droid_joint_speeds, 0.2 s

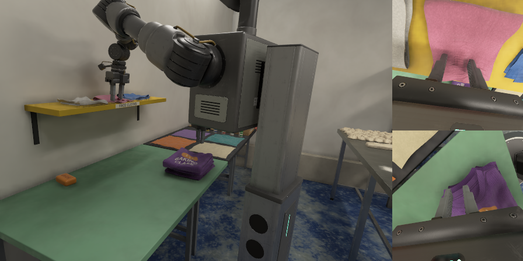R joints 94 35 -121 123 -64 -12 90, 411 -252 120, 0 0 -100, -99 11 0, 22. L joints 117 4 -123 70 -70 30 -9, 637 123 348, 10 3 -99, 29 -96 0, 41. Torso joints 776. Base. Camera -348 716 467, 62 -75 -23, -76 -64 6

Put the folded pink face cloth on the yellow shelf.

[0.00, 0.00, 0.00, 0.00, 0.00, 0.00, 0.00, 0.80, -0.01, 0.00, 0.00, 0.00, 0.00, 0.00, 0.00, 0.72, 0.000, 0.000, 0.000, 0.00]
